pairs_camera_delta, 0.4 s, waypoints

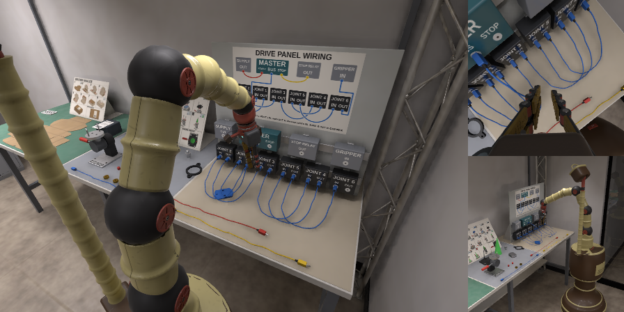R 83 35 961, 20 77 60, 44 48 -76, 24. Base. Camera 736, -3 -84 -54

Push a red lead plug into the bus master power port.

position x=+1 y=+71 z=-38 rotation rx=+0.5 ry=+22.6 rz=+14.6 | base forward=+0 left=+0 turn_left=+0.0
